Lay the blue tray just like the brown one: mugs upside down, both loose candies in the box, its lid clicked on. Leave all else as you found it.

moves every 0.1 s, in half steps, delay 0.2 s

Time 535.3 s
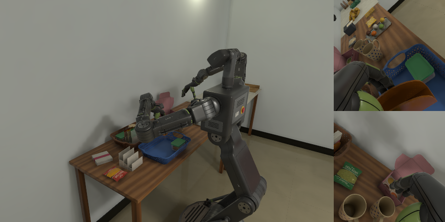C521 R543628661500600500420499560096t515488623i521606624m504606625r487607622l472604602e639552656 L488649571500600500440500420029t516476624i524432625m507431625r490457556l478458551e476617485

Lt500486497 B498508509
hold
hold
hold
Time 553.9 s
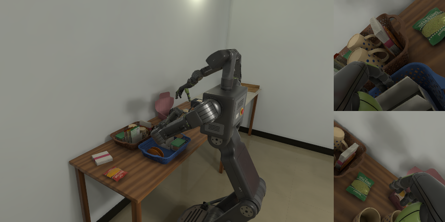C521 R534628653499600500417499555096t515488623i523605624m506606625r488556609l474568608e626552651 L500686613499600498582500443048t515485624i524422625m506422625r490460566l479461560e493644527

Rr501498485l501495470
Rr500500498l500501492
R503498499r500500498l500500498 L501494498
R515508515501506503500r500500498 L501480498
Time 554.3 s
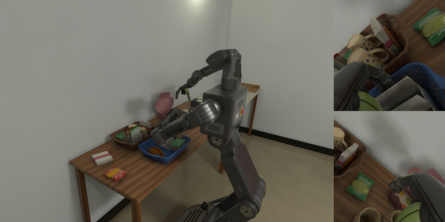C521 R534628653499600500417499555096t515488623i524605624m506606625r490540570l479539562e626552651 L500686613499600498582500443047t515484624i524422625m506422625r490460566l479461560e493644527

R531518535500514504500r500500498 L501462498
R549528555501528507500r500500498l500501499 L501444498
R559534568502542512500 L500430496
R561538573503550514500 L495418487e480466507
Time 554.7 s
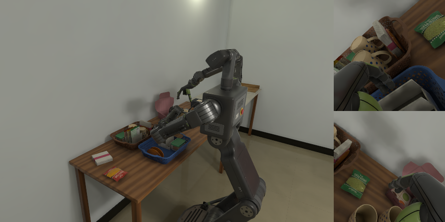C521 R540632660496600501423497564096t515488623i524605624m506606625r490540568l479539560e633558653 L500679613499600499582500443047t515484624i524422625m506422625r490460566l479461560e491642529

R563538574505552513500 L484412472501498503500e471462497
R561536573505552513500 L467424449503498503500e464470468
R562538571504554512500 L452440428503500503500
R560536570504554512500 L444454416504500506500
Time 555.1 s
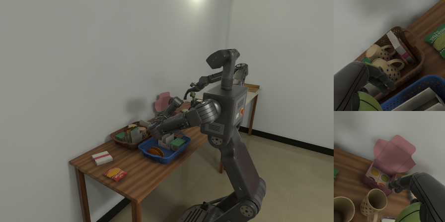C521 R553641677487599505453489588096t515488623i524605624m506606625r490540566l478539560e646575654 L496662608498600500583502444047t515484624i524422625m506422625r490460566l479461560e486635526

R559536568505556515500 L442464411
R554532563505556515500 L442472409503500503500
R547526554504554512500 L442476411503500503500e477482399
R536520539502544510500 L442480411502500505500e482478393
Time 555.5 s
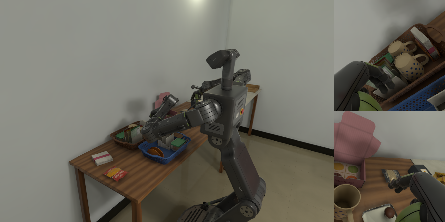C521 R563648690480597513488485598096t515488623i524605624m506606625r490540566l478539560e650582654 L485654592495600502582505444047t515484624i524422625m506422625r490460566l479461560e480633513

R526514526503532508500 L440482410502500505500e491478390
R514506512503518503500 L441486408503498503500e502478386
L441488408503498503500e511474385
L441490408505500504500e521468385
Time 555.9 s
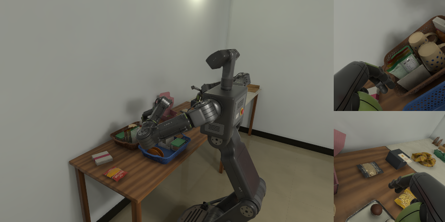C521 R570652699478595520517483597096t515488623i524605624m506606625r490540566l478539560e650589655 L472650574491600504582510444047t515484624i524422625m506422625r490460566l479461560e476629489

R502496496500500500500 L441492408504500506500e530464387
L440494410504500506500e536456392
L444494416505500504500e541452402
L454496429503498503500e536456424
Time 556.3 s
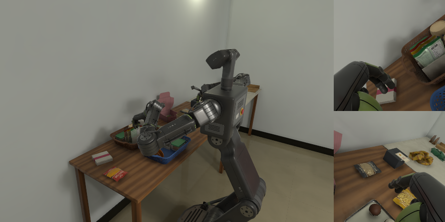C521 R570652699478595521519483597096t515488623i524605624m506606625r490540566l478539560e650590655 L459649554488599507582514445047t515484624i524422625m506422625r490460566l479461560e480622464

L467498449501498503500
L483498473501500503500
hold
hold
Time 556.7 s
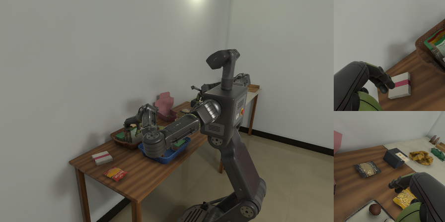C521 R570652698478595521519483597096t515488623i524605624m506606625r490540566l478539560e650590655 L449648541486599509582517446047t515484624i524422625m506422625r490460566l479461560e487613448

hold
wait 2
R502496496
L503500499
hold
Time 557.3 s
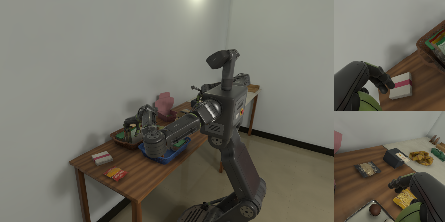C521 R570652699478595521518483597096t515488623i524605624m506606625r490540566l478539560e650590655 L449648541485598509582517445047t515484624i524422625m506422625r490460566l479461560e488612447

hold
hold
B499501503
B496502511
R502496496 B491504522
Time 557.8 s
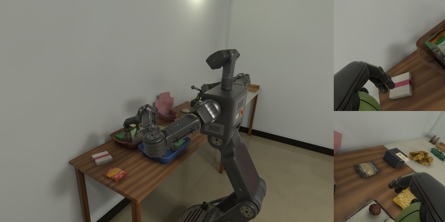C521 R570652698478595521518483597096t515488623i524605624m506606625r490540566l478539560e650590655 L449649541485598509582517445047t515484624i524422625m506422625r490460566l479461560e488613446

B485506534
B480508546
B477509556
B474510563
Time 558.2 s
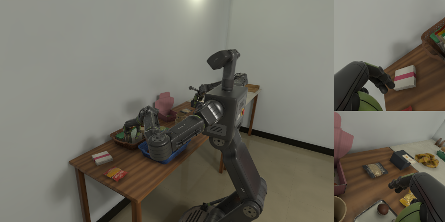C521 R560652693477595519511484598096t515488623i524605624m506606625r490540566l478539560e641589655 L452649527485598508586517452047t515484624i524422625m506422625r490460566l479461560e501612432

B471511569
B468512574
B467512578
B467512579
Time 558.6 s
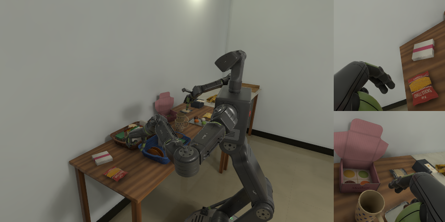C521 R538652674474595514492483598096t515488623i524605624m506606625r490540566l478539560e624590653 L464649490483598505594517469047t515484624i524422625m506422625r490460566l479461560e532612406

B467512578
B468511575
B470510570
B473510564
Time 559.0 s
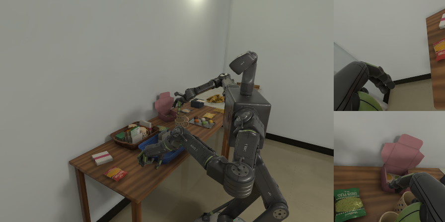C521 R517652647471595508469483594096t515488623i524605624m506606625r490540566l478539560e605590647 L488649450482598501598518492047t515484624i524422625m506422625r490460566l479461560e573612385

B477509556
B481508547
B486506536
B490504524
